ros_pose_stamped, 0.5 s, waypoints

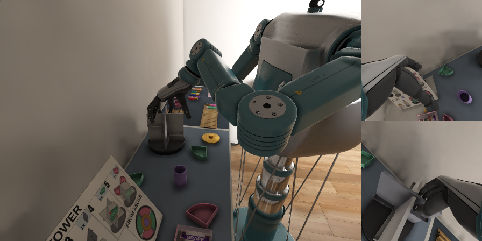R 490 -298 975, 3 7 -100, 99 -13 2, 19, tips 15 30 125, 24 64 126, 7 64 125. L 469 61 1152, 0 0 -100, -100 0 0, 96, tips 15 12 123, 23 -106 124, 6 -106 125. Base. Camera 478 638 1465, -6 -87 -49, -100 8 -2
right_pose: {position: {x: 0.4895, y: -0.2982, z: 0.9755}, orientation: {x: -0.750, y: -0.661, z: -0.034, w: 0.015}}
right_gripper: {position: 0.0193}
right_thumb: {thumb_x: 0.0155, thumb_y: 0.0298, thumb_z: 0.1246}
right_index: {index_x: 0.0242, index_y: 0.0641, index_z: 0.1258}
right_middle: {middle_x: 0.0066, middle_y: 0.0641, middle_z: 0.1254}
left_pose: {position: {x: 0.4687, y: 0.0610, z: 1.1522}, orientation: {x: 0.707, y: -0.707, z: 0.000, w: 0.000}}
left_gripper: {position: 0.0960}
left_thumb: {thumb_x: 0.0152, thumb_y: 0.0120, thumb_z: 0.1231}
left_index: {index_x: 0.0233, index_y: -0.1055, index_z: 0.1243}
left_middle: {middle_x: 0.0060, middle_y: -0.1062, middle_z: 0.1253}
base: {forward: 0.0000, left: 0.0000, turn_left: 0.000}

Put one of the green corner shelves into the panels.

right_pose: {position: {x: 0.4839, y: -0.2921, z: 1.0265}, orientation: {x: -0.725, y: -0.688, z: -0.031, w: 0.012}}
right_gripper: {position: 0.0230}
right_thumb: {thumb_x: 0.0155, thumb_y: 0.0287, thumb_z: 0.1246}
right_index: {index_x: 0.0242, index_y: 0.0660, index_z: 0.1258}
right_middle: {middle_x: 0.0066, middle_y: 0.0661, middle_z: 0.1254}
left_pose: {position: {x: 0.4688, y: 0.0611, z: 1.1522}, orientation: {x: 0.707, y: -0.707, z: 0.000, w: 0.000}}
